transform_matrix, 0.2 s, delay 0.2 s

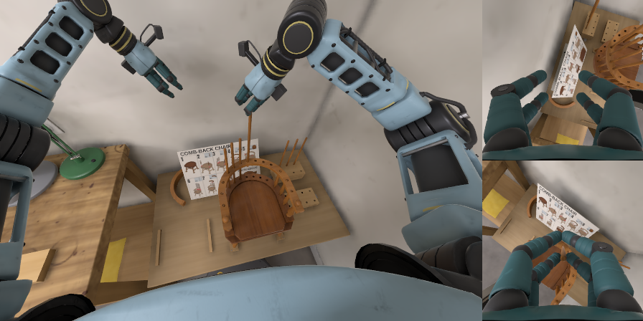R 512 -81 615, 36 32 -88, 67 -75 0, 0, tips 19 -7 130, 19 6 131, -19 12 132, -19 -9 132. L 646 141 616, 17 -45 -88, -93 -37 0, 42, tips 18 29 131, 19 -29 131, -19 -29 131, -19 29 131. Base. Head -8 54. Camera 127 -10 894, 57 -8 -81, -14 -99 0
right matrix: 0.655 0.667 0.356 0.512 0.587 -0.745 0.316 -0.081 0.476 0.002 -0.880 0.615; gripper: 0.000; thumb: 0.019 -0.007 0.130; index: 0.019 0.006 0.131; middle: -0.019 0.012 0.132; ring: -0.019 -0.009 0.132
left matrix: 0.323 -0.930 0.174 0.646 -0.816 -0.366 -0.447 0.141 0.479 0.002 -0.878 0.616; gripper: 0.042; thumb: 0.018 0.029 0.131; index: 0.019 -0.029 0.131; middle: -0.019 -0.029 0.131; ring: -0.019 0.029 0.131
base: 0.000 0.000 0.000
head: -0.139 0.948

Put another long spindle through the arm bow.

right matrix: 0.655 0.666 0.355 0.509 0.586 -0.746 0.317 -0.082 0.476 0.001 -0.879 0.532; thumb: 0.019 -0.006 0.130; index: 0.019 0.002 0.129; middle: -0.019 0.006 0.130; ring: -0.019 -0.002 0.130
left matrix: 0.322 -0.930 0.175 0.646 -0.816 -0.366 -0.447 0.141 0.480 0.001 -0.877 0.616; thumb: 0.018 0.030 0.131; index: 0.019 -0.030 0.131; middle: -0.019 -0.030 0.131
